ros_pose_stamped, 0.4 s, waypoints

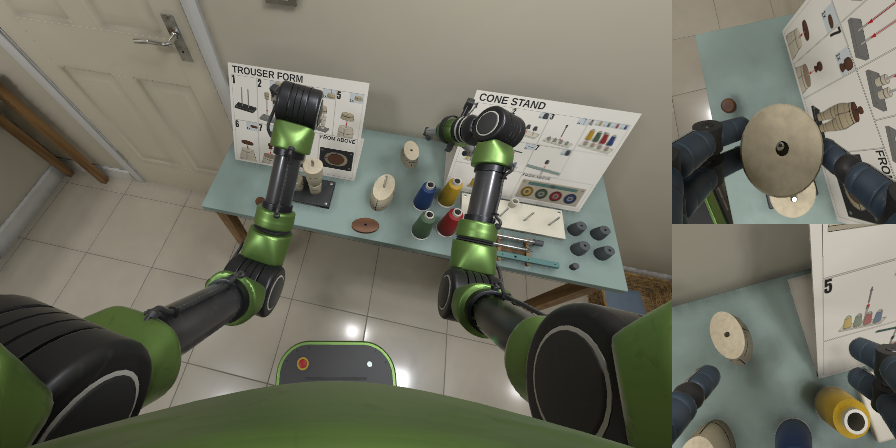R 688 -310 946, 48 -21 -85, -39 -92 0, 91, tips 0 -55 145, 12 54 147, -12 53 147. L 650 123 1010, 25 42 -88, 85 -53 -1, 44, tips 0 30 145, 12 -31 146, -12 -31 146. Base. Camera 98 -1 1595, 46 0 -89, 1 -100 0
right_pose: {position: {x: 0.6877, y: -0.3099, z: 0.9457}, orientation: {x: 0.942, y: -0.193, z: 0.268, w: 0.057}}
right_gripper: {position: 0.0912}
right_thumb: {thumb_x: 0.0000, thumb_y: -0.0549, thumb_z: 0.1451}
right_index: {index_x: 0.0115, index_y: 0.0536, index_z: 0.1467}
right_middle: {middle_x: -0.0115, middle_y: 0.0533, middle_z: 0.1466}
left_pose: {position: {x: 0.6503, y: 0.1234, z: 1.0105}, orientation: {x: -0.847, y: -0.469, z: -0.216, w: 0.126}}
left_gripper: {position: 0.0439}
left_thumb: {thumb_x: 0.0000, thumb_y: 0.0300, thumb_z: 0.1448}
left_index: {index_x: 0.0115, index_y: -0.0312, index_z: 0.1464}
left_middle: {middle_x: -0.0115, middle_y: -0.0307, middle_z: 0.1462}
base: {forward: 0.0000, left: 0.0000, turn_left: 0.000}

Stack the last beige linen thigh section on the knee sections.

right_pose: {position: {x: 0.6876, y: -0.3097, z: 0.9458}, orientation: {x: 0.942, y: -0.193, z: 0.268, w: 0.057}}
right_gripper: {position: 0.0918}
right_thumb: {thumb_x: 0.0000, thumb_y: -0.0551, thumb_z: 0.1451}
right_index: {index_x: 0.0115, index_y: 0.0540, index_z: 0.1467}
right_middle: {middle_x: -0.0115, middle_y: 0.0537, middle_z: 0.1465}
left_pose: {position: {x: 0.6506, y: 0.1237, z: 0.9564}, orientation: {x: -0.847, y: -0.468, z: -0.218, w: 0.130}}
left_gripper: {position: 0.0289}
left_thumb: {thumb_x: 0.0000, thumb_y: 0.0186, thumb_z: 0.1422}
left_index: {index_x: 0.0115, index_y: -0.0217, index_z: 0.1444}
left_middle: {middle_x: -0.0115, middle_y: -0.0211, middle_z: 0.1442}
